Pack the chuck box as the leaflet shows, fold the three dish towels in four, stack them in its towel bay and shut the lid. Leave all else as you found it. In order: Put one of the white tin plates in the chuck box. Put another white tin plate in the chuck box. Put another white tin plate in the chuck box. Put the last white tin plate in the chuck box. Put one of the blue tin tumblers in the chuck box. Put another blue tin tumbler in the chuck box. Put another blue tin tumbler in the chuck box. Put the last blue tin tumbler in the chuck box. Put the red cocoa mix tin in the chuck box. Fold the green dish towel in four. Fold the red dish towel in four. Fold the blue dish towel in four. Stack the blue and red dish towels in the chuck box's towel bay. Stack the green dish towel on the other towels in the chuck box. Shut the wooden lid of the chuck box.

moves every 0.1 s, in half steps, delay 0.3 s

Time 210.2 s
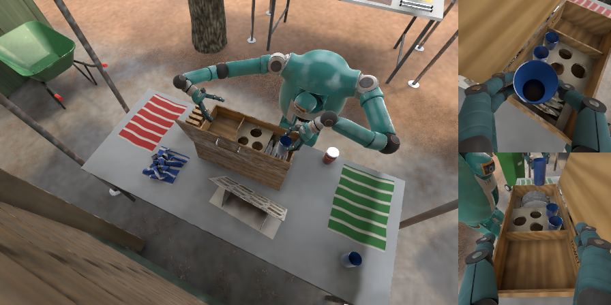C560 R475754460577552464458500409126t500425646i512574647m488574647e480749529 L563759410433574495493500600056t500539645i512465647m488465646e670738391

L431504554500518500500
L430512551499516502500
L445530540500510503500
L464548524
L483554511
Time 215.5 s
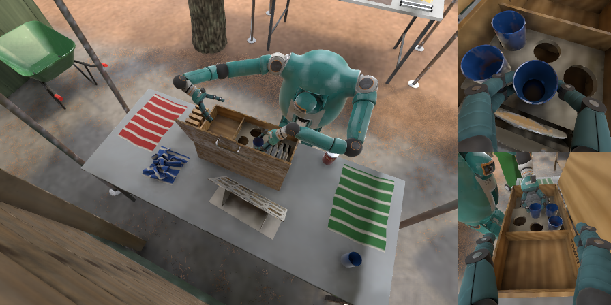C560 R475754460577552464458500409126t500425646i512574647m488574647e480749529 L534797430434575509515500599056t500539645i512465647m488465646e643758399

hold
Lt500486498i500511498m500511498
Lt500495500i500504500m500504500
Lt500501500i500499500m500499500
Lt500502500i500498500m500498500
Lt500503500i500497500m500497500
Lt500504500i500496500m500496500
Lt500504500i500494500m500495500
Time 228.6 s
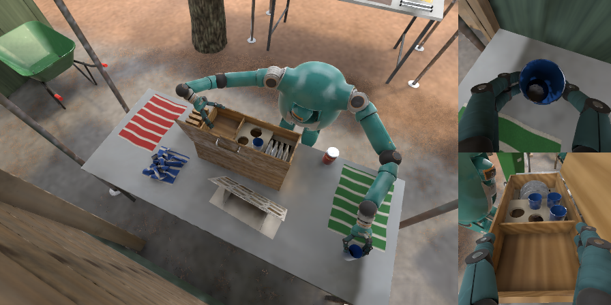C560 R474769460577552464458500409126t500425646i512574647m488574647e478769529 L642810289491574434401500513056t500547645i512473647m488473647e690767388

L487458578502516501500
L488458576502516501500
L488458576502514501500
L487462571502514501500
L492476543
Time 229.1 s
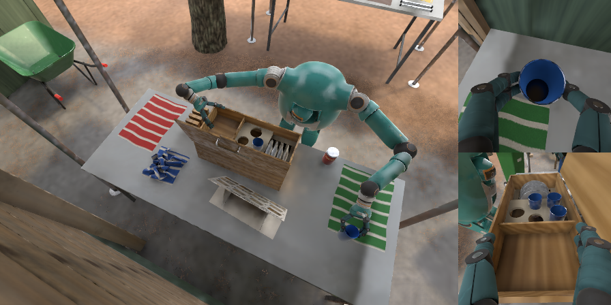C560 R474769460577552464458500409126t500425646i512574647m488574647e478769529 L639799309482574435404500527056t500547645i512473647m488473646e706760394

hold
L499500502
hold
R502496501 L500496500
R500482503497500500500e502488501 L500480500e499496502
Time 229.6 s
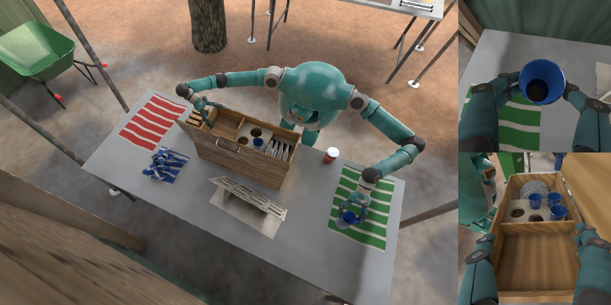C560 R474769460577552464458500409126t500425646i512574647m488574647e478769529 L637793321477574437406500534056t500547645i512473647m488473647e713753398

R500464503e503466503 L500456500497500500500e498484506
R500446503496500502500e504448501 L501438498496500502500e497470510
R503442503e506440502 L503438500e494466513
R502450501e506438502 L502448501500500500500e491466514
R498466499503500500500e507444501 L500468500e488472514
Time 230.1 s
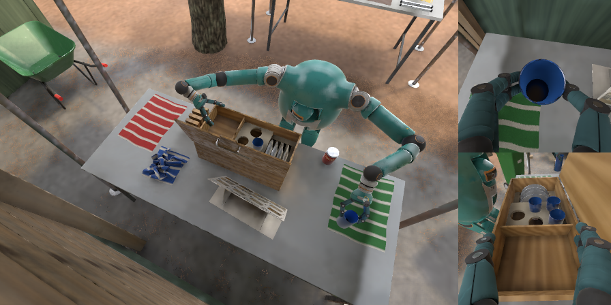C560 R475763461577552463458498409126t500425646i512574647m488574647e478765530 L636786321477573436406500534056t500547645i512473647m488473646e713752399

R498486496504500498500e511456496 L500496500503500497500e484482516
R498504496504500498500e508478494 L500518500504500498500
R498510496 L497518500
R500512497 L499518502
hold
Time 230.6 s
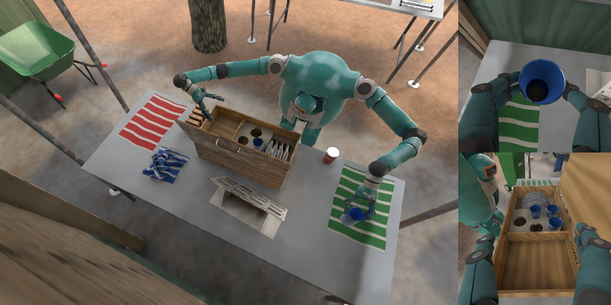C560 R475753461577552464458499409126t500425646i512574647m488574647e480750530 L637776321477573436406500534056t500547645i512473647m488473646e710743403

hold
L486484535500512500500
L470474566500524500500
L464470580500530500500
L463472578500530500500
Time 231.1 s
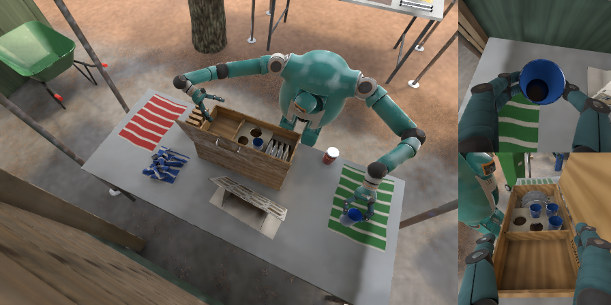C560 R475755460577552464458500409126t500425646i512574647m488574647e480750529 L636778322476574437406500535056t500547645i512473647m488473647e709744403

L463472578500530500500
L463472578500530500500
L463472578500530500500
L463472578500530500500
L464472577500530500500
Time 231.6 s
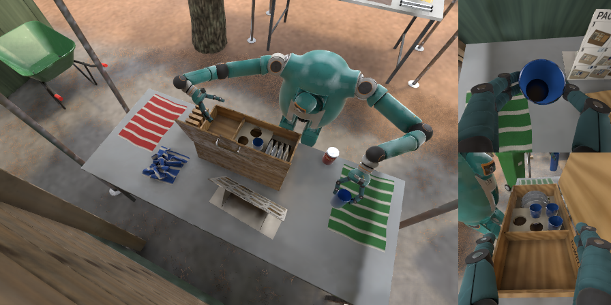C560 R475755460577552464458500409126t500425646i512574647m488574647e480750529 L626771343461574446419500559056t500547645i512473647m488473647e716740407

L464474577500530500500
L463472578500530500500
L463472578500530500500
L460474576503530500500
L456478573502528501500
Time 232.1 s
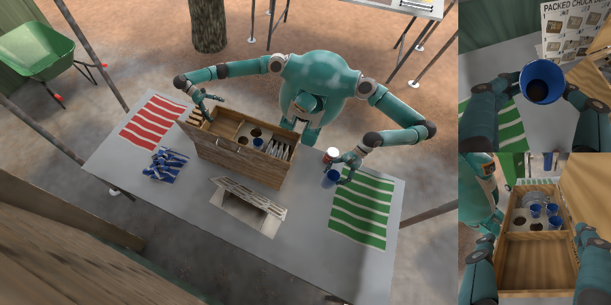C560 R475754460577552464458500409126t500425646i512574647m488574647e480750529 L616764364447574458438501579056t500547645i512473647m488473646e718736408

L446484567500522500500
L434492559500516500500
L425496552502514501500
L422500549502512501500
L423500548500510500500
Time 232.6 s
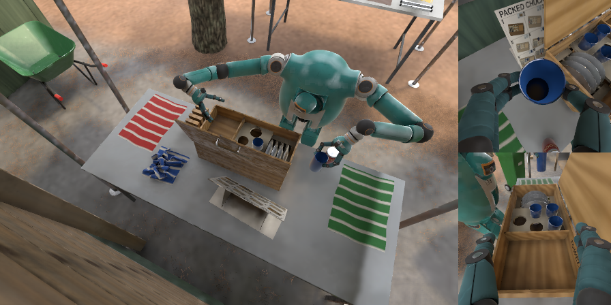C560 R475754460577552464458499409126t500425646i512574647m488574647e480750529 L603759384439574472459501591056t500547645i512473647m488474646e712735404

L423500550500510500500
L425500549502510501500
L423500548502510501500
L423500548500510500500
L422500549500512500500
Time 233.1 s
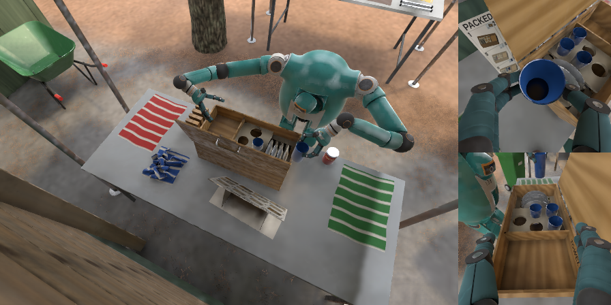C560 R475754460577552464458499409126t500425646i512574647m488574647e480750529 L582759398437575479469500595056t500547645i512473647m488474646e690740394

L422500549502512501500
L423500548500510503500
L425500549499510502500
L425500549500510500500
L423500548500510500500
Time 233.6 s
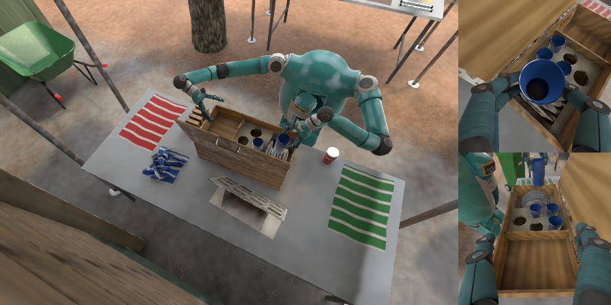C560 R475754460577552464458500409126t500425646i512574647m488574647e480750529 L561759411435575486479500598056t500547645i512473647m488474646e666741391

L423500548500510500500
L425500549502510501500
L425500549500512503500
L423500548499512502500
L424502546500510500500
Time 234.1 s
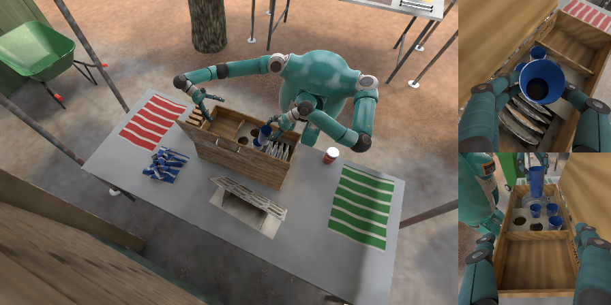C560 R475754460577552464458500409126t500425646i512574647m488574647e480750529 L540760424434575492488500599056t500547645i512473647m488474646e643740395

L424510546500508500500
L431522541500506503500
L453540528500504503500
R500500500 L476554513
L492554504
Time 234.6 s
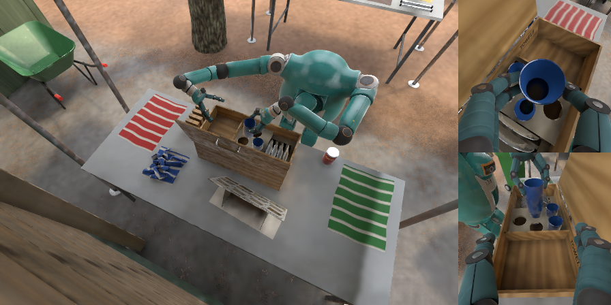C560 R475754460577552464458499409126t500425646i512574647m488574647e480750529 L519762437434575498497500600056t500547645i512473647m488474646e624738404

L499548502
L502546501
L502542501
L502526501
L500508500
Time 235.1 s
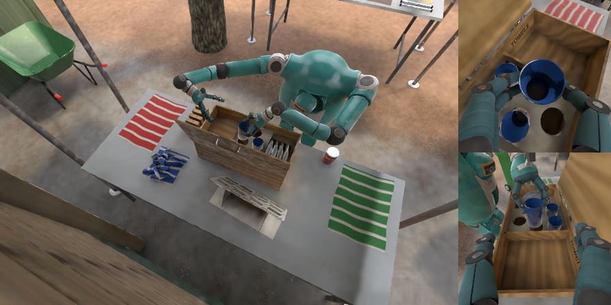C560 R475754460577552464458499409126t500425646i512574647m488574647e480750529 L514775440433574499498500600056t500547645i512473647m488474646e619744408

hold
hold
L500504497500500497500
L497508495
L495510493500500497500
L495510493500500497500
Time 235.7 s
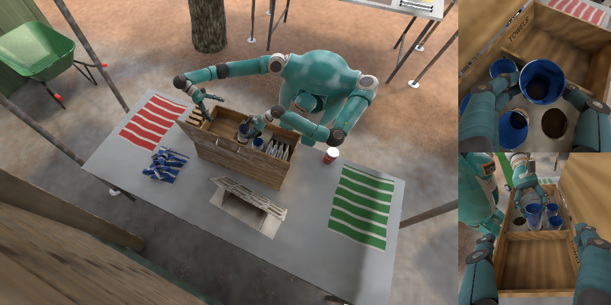C560 R475754460577552464458499409126t500425646i512574647m488574647e480750529 L514780440433574499498500600056t500547645i512473647m488474646e620748408

L495510496500500497500
L495510496500500497500
L498506496
hold
hold
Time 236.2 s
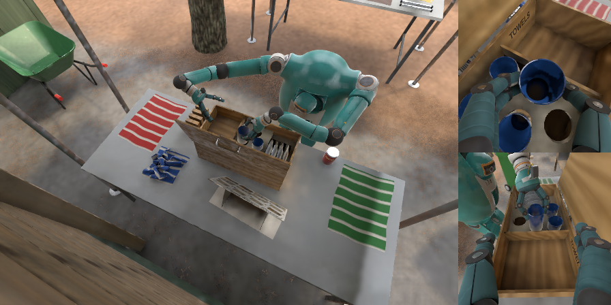C560 R475754460577552464458499409126t500425646i512574647m488574647e480750529 L513783438435576499498500600056t500547645i512473647m488474646e619748409

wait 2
L503500500
L503504500
L501508498
L500510500
L500510500
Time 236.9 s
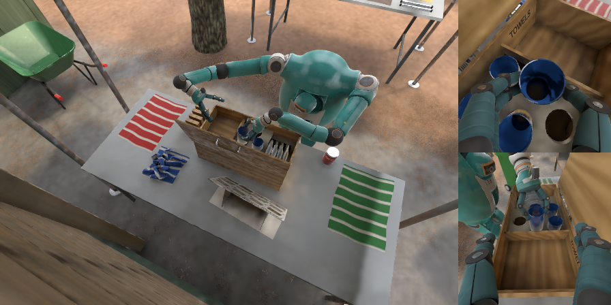C560 R475754460577552464458499409126t500425646i512574647m488574647e480750529 L513783438436577498498500600056t500547645i512473647m488474646e619748409

L500510500
L500510500
hold
hold
hold
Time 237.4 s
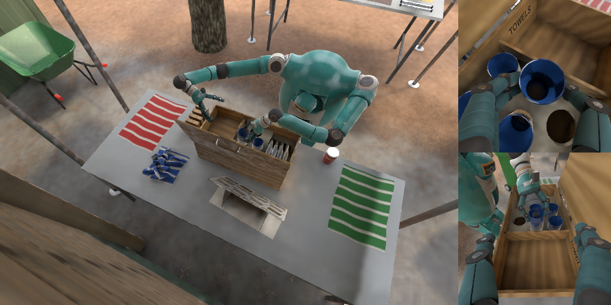C560 R475754460577552464458499409126t500425646i512574647m488574647e480750529 L513786438436577499498500600056t500547645i512473647m488474646e619749409

hold
L500508500
L500514500
L502518501
L500518500
L500518500
L500516500
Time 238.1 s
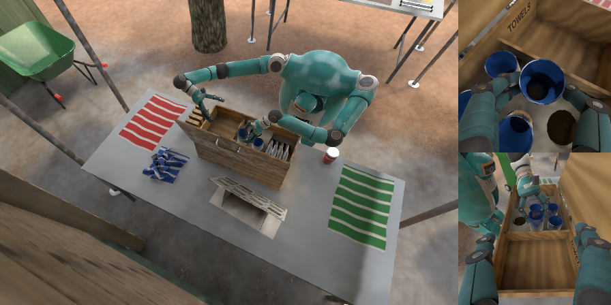C560 R475754460577552464458499409126t500425646i512574647m488574647e480750529 L513788438436577499498500600056t500547645i512473647m488474646e619751409

L500516500
L500518500
L500518500
L502518501
L502516501
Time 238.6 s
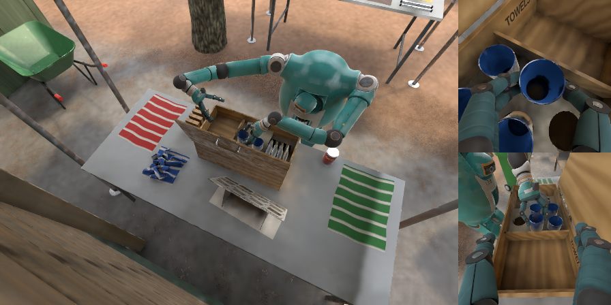C560 R475754460577552464458499409126t500425646i512574647m488574647e480750529 L513793438436577499498500600056t500547645i512473647m488474646e620753410

L500516500
hold
hold
hold
Lt500511499i500492500m500492500
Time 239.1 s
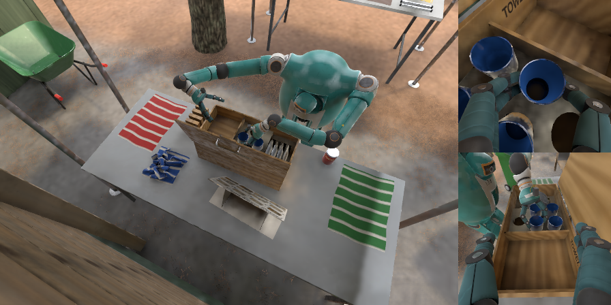C560 R475754460577552464458499409126t500425646i512574647m488574647e480750529 L513798438436577499498500600056t500547645i512473647m488474646e620756410

Lt500515498i500491500
Lt500516498m500492500
Lt500510499m500494500
Lt500498501i500499500m500499500
L500502500t500493501i500502500
Lt500492501m500502500
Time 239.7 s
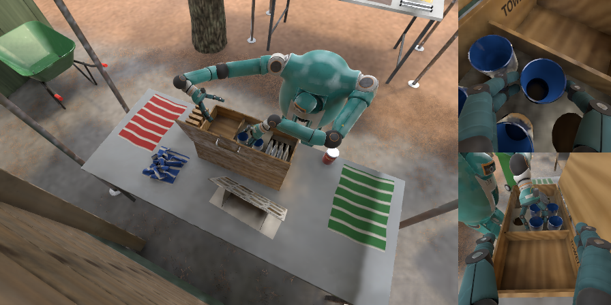C560 R475754460577552464458499409126t500425646i512574647m488574647e480750529 L513798438436577499498500600075t500559644i512466647m488467646e620756410

Lt500495501
hold
hold
L504482501
L507464501e501486493
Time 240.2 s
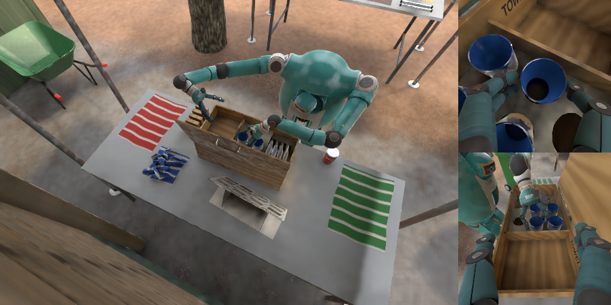C560 R475754460577552464458499409126t500425646i512574647m488574647e480750529 L513798438436577498498500600070t500554645i512467647m488467646e620756410

L507454501e501482493
L508456499e501480493
L508456499e501478490
L507460498
L504476501
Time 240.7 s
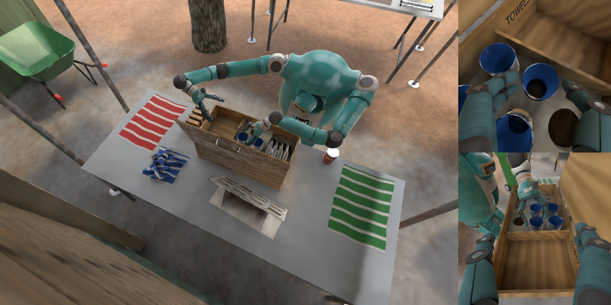C560 R475754460577552464458499409126t500425646i512574647m488574647e480750529 L514791438436577499498500600070t500554646i512467647m488467646e620754409

hold
hold
hold
L534486487500498494500t500496500i500484500m500484500
L570470476501496490500t500501500i500479500m500479500
L586462473501496490500
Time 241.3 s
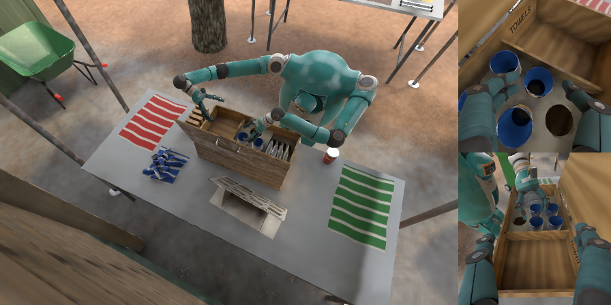C560 R475754460577552464458499409126t500425646i512574647m488574647e480750529 L516784438436577499498500600070t500554646i512467647m488467646e621750407

L586464473500496487500
L584464472500496487500
L584464472500496487500
L586466473502496488500
L589470473503496487500
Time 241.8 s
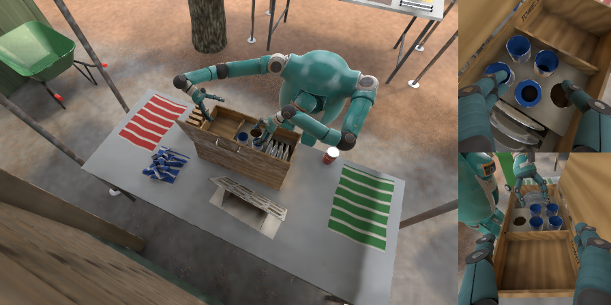C560 R475754460577552464458499409126t500425646i512574647m488574647e480750529 L532777433442581497495501600090t500554646i512447647m488447647e631744400

L590480471502494486500
L590488471500494487500
L590496471502496488500
L593502471502496488500
L593502471502494488500
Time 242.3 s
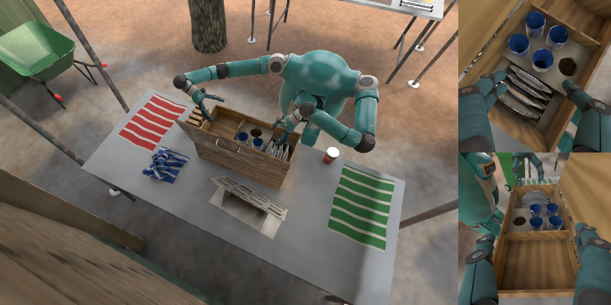C560 R475754460577552464458499409126t500425646i512574647m488574647e480750529 L556769425451587495491500600091t500555646i512446647m488446646e648737393

L590502471503494487500
L589502473502496488500
L590504471502496488500
L591502470502494488500
L591502470502494488500
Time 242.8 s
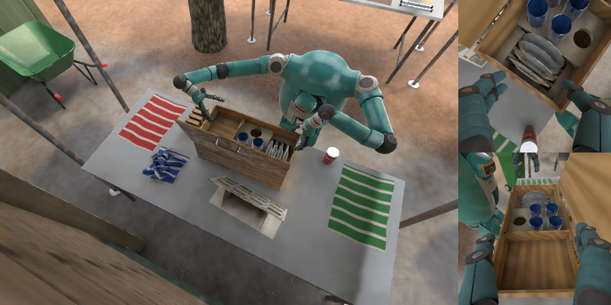C560 R475754460577552464458499409126t500425646i512574647m488574647e480750529 L581768417459591494486500599091t500555646i512446647m488446646e670735390

L590504471502496488500
L590504471502496488500
L590502471502494488500
L590502471502494488500
L591502470502496488500
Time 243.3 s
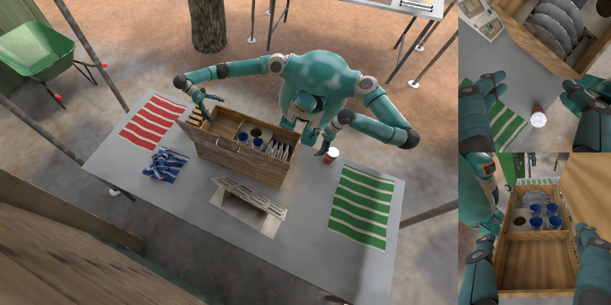C560 R475754460577552464458499409126t500425646i512574647m488574647e480750529 L606769410469595495481499598091t500555646i512446647m488446646e694732395

L591502470500496487500
L590502471500494487500
L583502473501494490500
L551502483
L518502494
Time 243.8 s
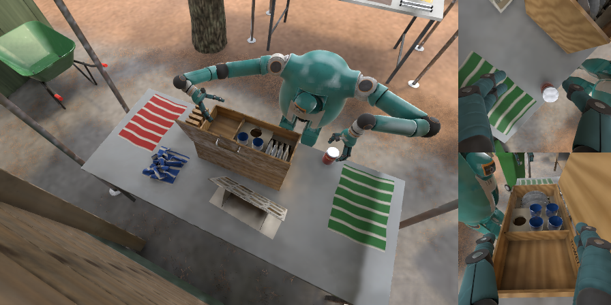C560 R475754460577552464458499409126t500425646i512574647m488574647e480750529 L631770402478598495477500597091t500555646i512446647m488446646e717726408

L501500498501500498500
hold
hold
B499499500
B492495500
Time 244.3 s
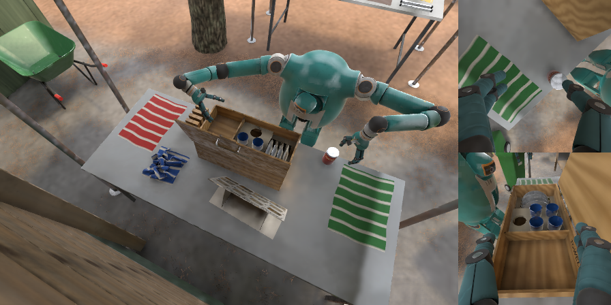C560 R475754460577552464458499409126t500425646i512574647m488574647e480750529 L642770398483598495474500597091t500555646i512446647m488446646e725721416

B481487500
R499500507500500500500 L499498507498500499500 B468479500
B460474500
B458472500
B462475500
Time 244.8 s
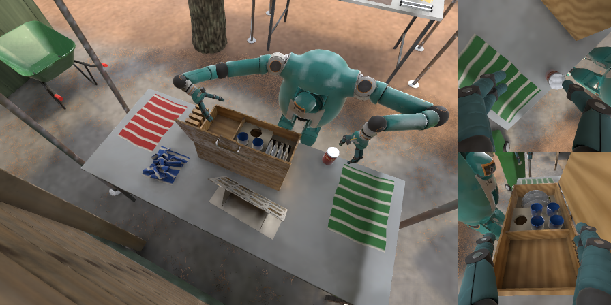C560 R474755463577552464458500409126t500425646i512574647m488574647e480750533 L642771401483598496474499597091t500555646i512446647m488446646e724721420

B472482501
B486491501
hold
hold
hold
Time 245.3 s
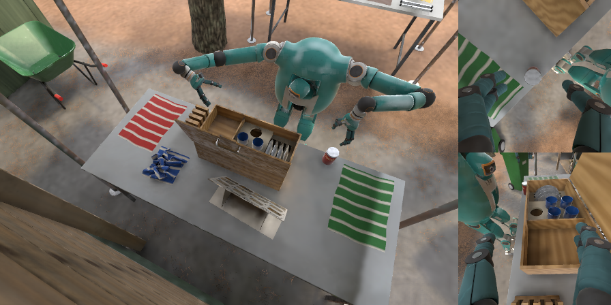C560 R470754489577552464458499409126t500425646i512574647m488574647e476750557 L638770427484599495474501597091t500555646i512446647m488446646e721721443

hold
hold
hold
hold
hold
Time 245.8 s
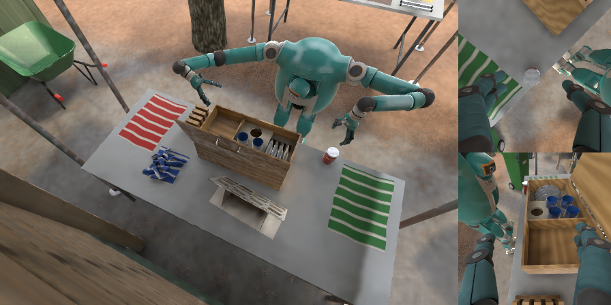C560 R470754488577552464458500409126t500425646i512574647m488574647e476750558 L638770427484599495474500597091t500555646i512446647m488446646e721721444

hold
hold
E509502
E534508
E568515
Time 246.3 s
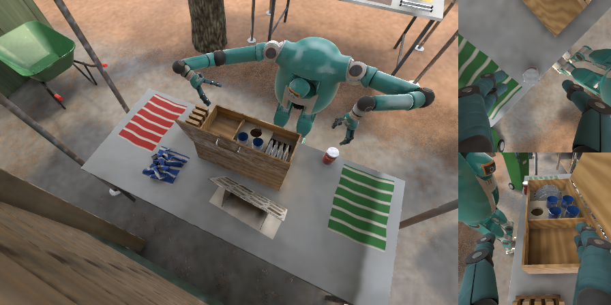C560 R470754489577552464458500409126t500425646i512574647m488574647e476750558 L638770427484599495474500597091t500555646i512446647m488446646e721721444

E600523
E621527
E624528
E610524
E580518
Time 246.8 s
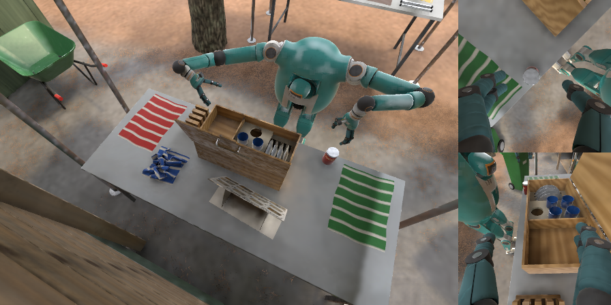C560 R470754489577552464458500409126t500425646i512574647m488574647e476750558 L638770427484599495474500597091t500555646i512446647m488446646e721721444

hold
hold
hold
hold
hold
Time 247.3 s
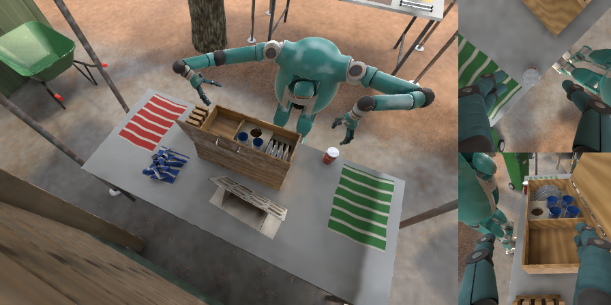C560 R470754489577552464458500409126t500425646i512574647m488574647e476750558 L638770427484599495474500597091t500555646i512446647m488446646e721721444

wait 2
L510538501500496498500
L520574502502494498500
L524590504502494498500
L524588504500492498500
L525588506500492498500
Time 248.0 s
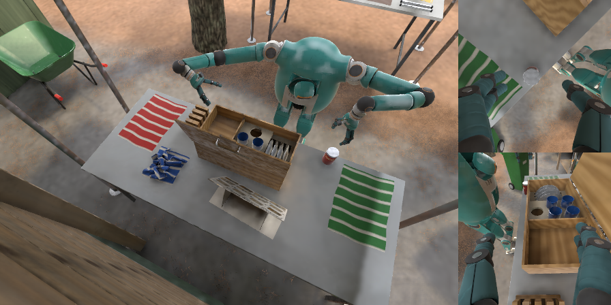C560 R470754489577552464458500409126t500425646i512574647m488574647e476750558 L639773427484599495473501596091t500555646i512446647m488446646e721722445

L522580504502494498500
L514550503
L506518502500498500500
hold
hold
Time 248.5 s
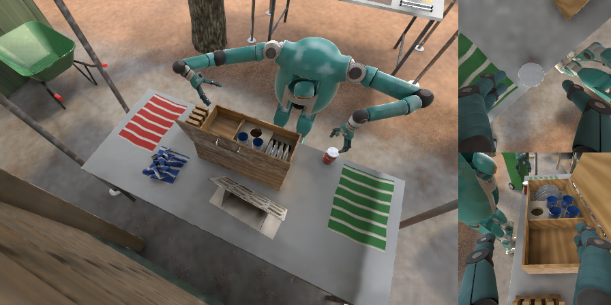C560 R470754489577552464458500409126t500425646i512574647m488574647e476750558 L645797428487599496467500594091t500555646i512446647m488446646e725728448

hold
hold
L500500498
L500498498
hold
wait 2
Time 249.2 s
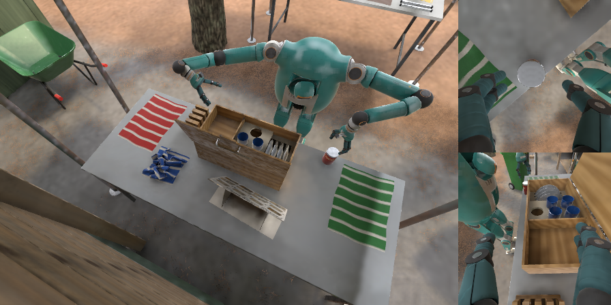C560 R470754489577552464458500409126t500425646i512574647m488574647e476750558 L646799428487599495466500594091t500555646i512446647m488446646e726728449

L504520498
L508538495
L510544497
L510544497
L506544498
L504544498
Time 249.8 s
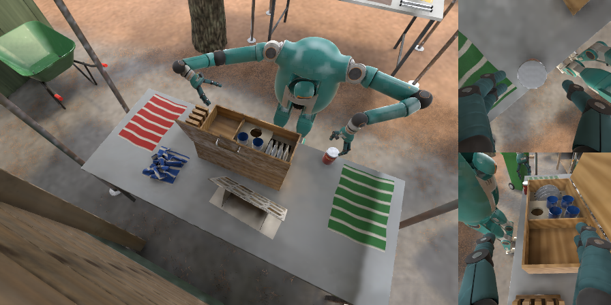C560 R470755489577552464458500409126t500425646i512574647m488574647e476750558 L647803428487599496466500594091t500555646i512446647m488446646e726730449

L502544498
L500546500
L500546500
L500542500
L500524500
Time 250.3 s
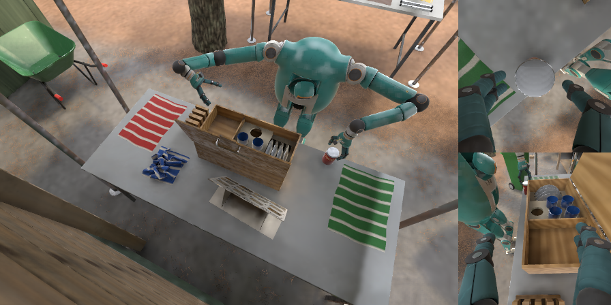C560 R470754489577552464458500409126t500425646i512574647m488574647e476750558 L648815427487599496466500594091t500555646i512446647m488446646e726736448

L500508500
hold
hold
Lt500494500i500504500m500505500
Lt500493500i500505500
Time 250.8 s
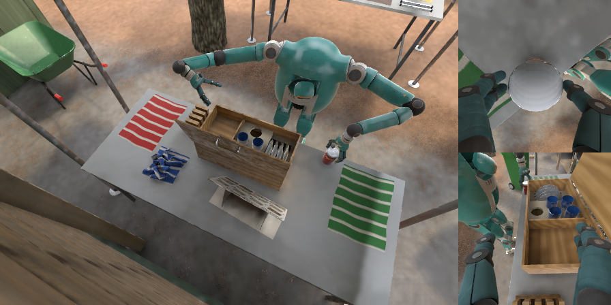C560 R470754489577552464458500409126t500425646i512574647m488574647e476750558 L648823427487599495466500594091t500555646i512446647m488446646e725742448

Lm500506500
Lt500498500i500505500m500506500
Li500505500m500505500
Li500505500m500505500
Lt500498500i500505500m500505500
Lt500497500i500505500m500505500
Lt500496500i500505500m500505500
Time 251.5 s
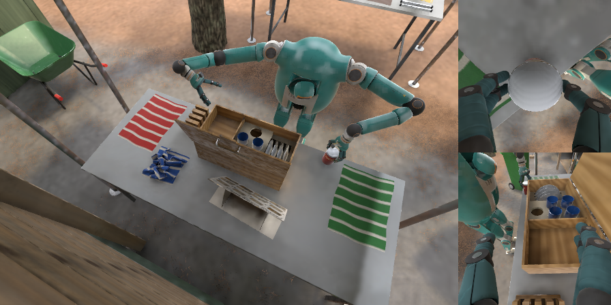C560 R470754489577552464458500409126t500425646i512574647m488574647e476750558 L648823427487599495466500594077t500549646i512453647m488455646e725742448

Lt500496500i500505500m500505500
Li500505500m500505500
Lt500496500i500501500m500505500
Lt500495500i500499500m500505500
Li500504500m500503500
Lt500486498i500512498m500510498
Lt500477496i500519497m500518497
Lt500475495i500519497m500520496
Lt500474494i500521496m500521496
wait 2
L500486500
L500470500e500474498
L498458498
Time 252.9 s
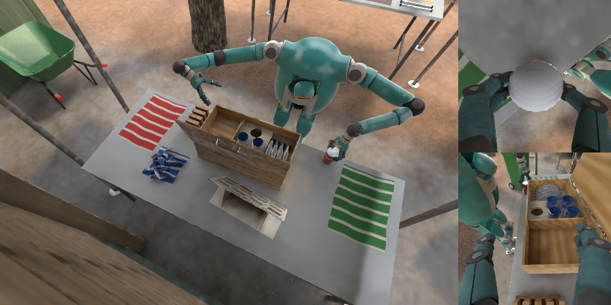C560 R470754489577552464458500409126t500425646i512574647m488574647e476750558 L648823427487599495466500594061t500541645i512462646m488464646e725742448

L496450500
L494436500
L492424499500498498500
L490416497
L488414499500500500500
